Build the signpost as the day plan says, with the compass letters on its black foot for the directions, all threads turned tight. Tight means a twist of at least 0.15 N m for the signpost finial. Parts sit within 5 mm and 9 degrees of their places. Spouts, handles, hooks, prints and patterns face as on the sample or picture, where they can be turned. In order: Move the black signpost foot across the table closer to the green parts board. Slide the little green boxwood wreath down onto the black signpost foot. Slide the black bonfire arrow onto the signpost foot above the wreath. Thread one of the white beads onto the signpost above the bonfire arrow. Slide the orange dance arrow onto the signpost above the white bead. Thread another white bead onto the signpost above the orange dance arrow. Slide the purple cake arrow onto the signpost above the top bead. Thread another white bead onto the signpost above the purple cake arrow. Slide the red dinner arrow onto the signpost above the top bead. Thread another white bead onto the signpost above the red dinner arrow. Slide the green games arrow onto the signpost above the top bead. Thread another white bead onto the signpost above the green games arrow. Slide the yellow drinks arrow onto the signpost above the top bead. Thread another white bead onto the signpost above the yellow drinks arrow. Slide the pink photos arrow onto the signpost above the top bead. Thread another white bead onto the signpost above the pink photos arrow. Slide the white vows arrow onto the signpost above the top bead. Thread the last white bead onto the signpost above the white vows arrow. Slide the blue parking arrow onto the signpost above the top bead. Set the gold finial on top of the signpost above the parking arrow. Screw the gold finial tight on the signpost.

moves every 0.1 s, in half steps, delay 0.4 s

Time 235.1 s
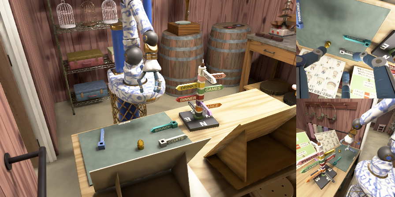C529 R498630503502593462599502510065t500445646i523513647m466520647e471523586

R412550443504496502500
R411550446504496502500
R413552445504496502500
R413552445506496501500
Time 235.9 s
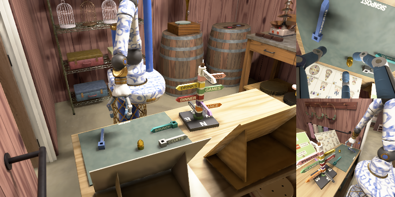C529 R461651480503595469599502516065t500445646i523513647m466520647e472531549

R453532474
R476516486500498500500
hold
hold
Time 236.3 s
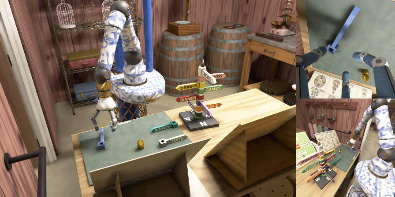C529 R444661470504596473598502520065t500445646i523513647m466520647e462541535

hold
hold
hold
Rt500522500
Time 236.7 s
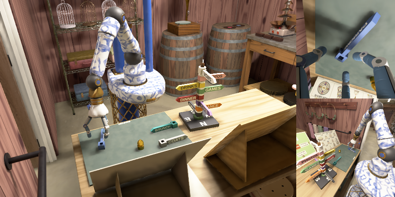C529 R439664468504596474598501521065t500445646i523513647m466520647e459543533

Rt500523501
Rt500522500
Rt500513500
Rt500508499
hold
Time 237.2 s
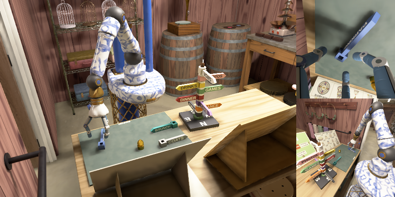C529 R439664468504596474598501521057t500457647i523513647m466520647e459543533

hold
hold
hold
R500526500
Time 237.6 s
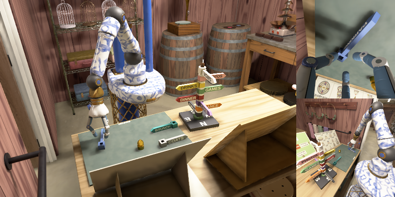C529 R439664468504596474598501521045t500475647i523513647m466520647e459543533

R500552500
R500554500
R500538500
R500518500
R500506500
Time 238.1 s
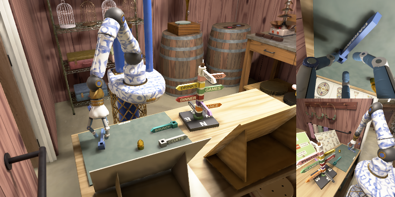C529 R439670468504596474598501521045t500475646i523513647m466520647e457545530

hold
hold
Rt500505501i497498501m505496500
hold
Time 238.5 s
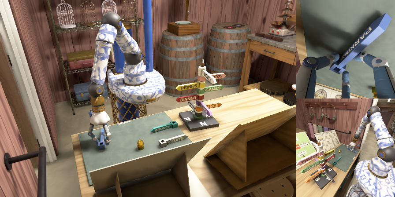C529 R439675468504596474598501520045t500475646i523513647m466520647e455548528

Rt500505501i497498501m506496500
Rt500505501i496497500m506497500
Rt500505501i495497500
Rt500506500i495497499
Rt500507499i494497499m503498500
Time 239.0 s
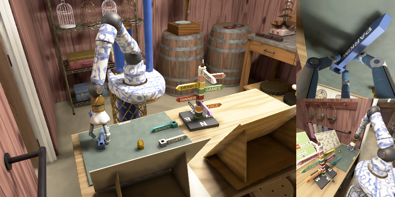C529 R439675468504596474598501520036t500480647i520512648m470517647e455548528

Rt500509498i494496498m504496499
Rt500510497i494494497m506495498
Rt500512495i494492496m506494497
Rt500514493i495490496m506492497
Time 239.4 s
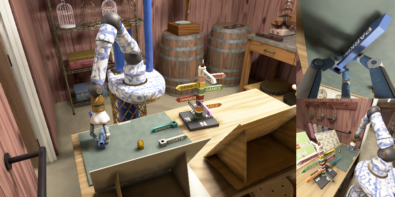C529 R439675468504596473598502520028t500484649i516510648m474516647e455548528

Rt500515492m506491497
R500496500
R500476500
R501448502
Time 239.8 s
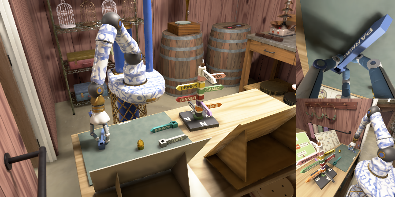C529 R439675468504596473598502520025t500486649i514510647m475516647e455548528

R508420504
R516400507500498500500
R529392513
R541394518500498500500
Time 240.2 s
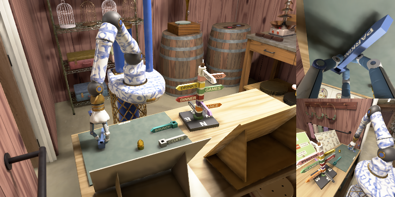C529 R439670468504596473598501520025t500487648i514511647m475516647e457545530

R551402520
R558406523503496500500
R564408527
R569412531
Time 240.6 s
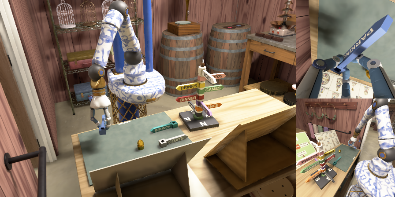C529 R445649471504596473598502522025t500487648i514511647m475516647e466535544

R574418530500498500500
R578424532
R582426533502496499500
R583430535
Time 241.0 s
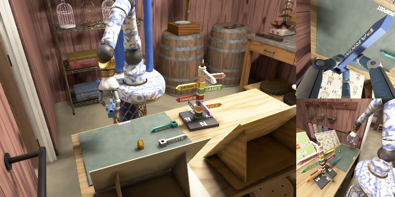C529 R458629476504596474597502523025t500487648i514511647m475516647e472527560

R586432535
R590436537500498500500
R593440537500496500500
R593444537502496499500
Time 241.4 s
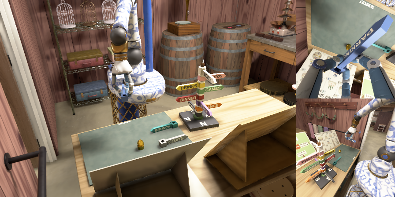C529 R474614484505596473597502525025t500487648i514511647m475516647e473524575

R594448539
R597452539502498499500
R600454542502496499500
R598458541
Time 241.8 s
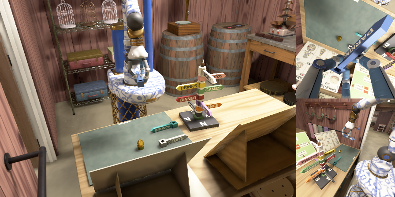C529 R492602492505596473596503527025t500487648i514511647m475516647e473523586

R601462541
R602468543502496499500
R602472543
R602476543
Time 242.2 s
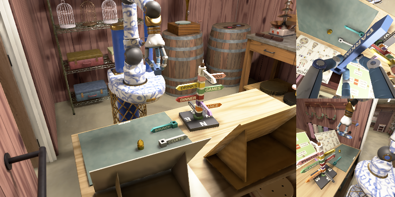C529 R513592501505596474596502528025t500487648i514511647m475516647e473523589

R605480543499498498500
R604486544499496498500
R604490544
R601492541502498499500
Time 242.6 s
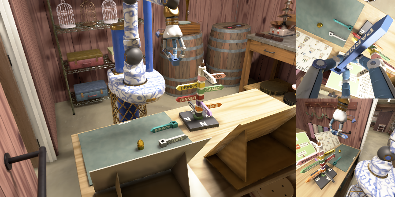C529 R534586510506596474595502530025t500487648i514511647m475516647e476523586

R581498532502498499500
R556500524
R529500513
R509500505
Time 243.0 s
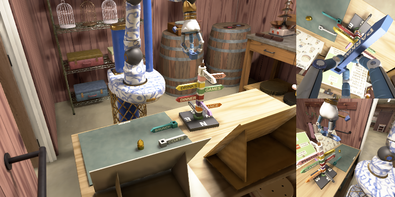C529 R555583519506596474595502531025t500487648i514511647m475516647e482524578

hold
hold
hold
hold
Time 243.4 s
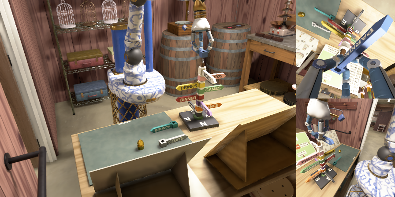C529 R563584523507597475595502532025t500487648i514511647m475516647e486525575

R499498498
hold
hold
R499500498
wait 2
R500518500500498500500
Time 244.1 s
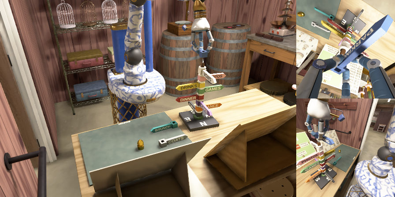C529 R563583523507597475595502532025t500487648i514511647m475516647e486525575

R499538498500496500500
R499540498
R500530500
R500524500
R500524500
R500522500
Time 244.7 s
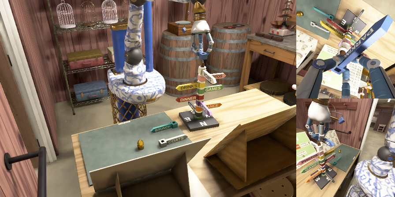C529 R562588522507597475594502534025t500487648i514511647m475516647e486525575

R500522500
R500514500
hold
hold
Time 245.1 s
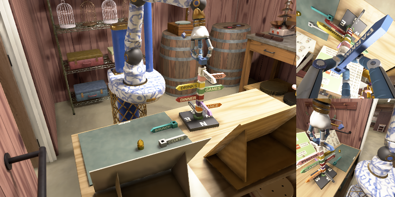C529 R563594522507596475594502534025t500487648i514511647m475516647e486525575

hold
Rt500510495i496494497m504494498
Rt500503499i499498500m501498500
Rt500499500i501500500m499500500
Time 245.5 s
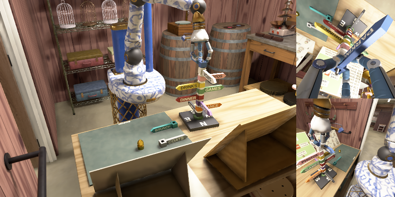C529 R563596522507596475594502534025t500487648i514511647m475516647e486525575

Rt500499500i502500500m499501500
Rt500498500i502501500m498501500
Ri503501500m497501500
Rt500493499i506502500m494502500
Rt500485498i510504499m490504499
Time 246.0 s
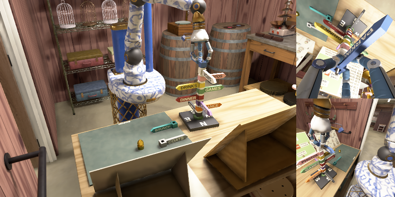C529 R563596522507597475594501534028t500485649i515512648m474517647e486525575

Ri509503499m492503499
Rt500492499m496501500
Rt500498500i502500500m501499500
Rm503498500
